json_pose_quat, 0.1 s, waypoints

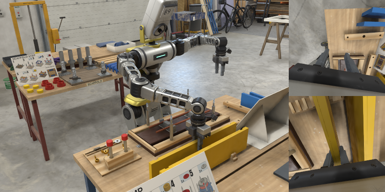R 580 -246 900, 0 1 -100, 99 -13 0, 18. L 267 400 1030, 0 -1 -100, 93 -37 0, 50. Base. Camera 1208 -1106 1604, -69 61 -39, 67 74 -5
{"right": {"position": [0.580, -0.246, 0.900], "rotation": [0.002, -0.750, -0.661, -0.001], "gripper": 0.018}, "left": {"position": [0.267, 0.400, 1.030], "rotation": [0.003, 0.828, 0.561, 0.000], "gripper": 0.050}, "base": [0.000, 0.000, 0.000]}

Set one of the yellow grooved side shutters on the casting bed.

{"right": {"position": [0.577, -0.245, 0.937], "rotation": [0.001, -0.752, -0.659, -0.002], "gripper": 0.000}, "left": {"rotation": [0.002, 0.829, 0.559, 0.000]}}
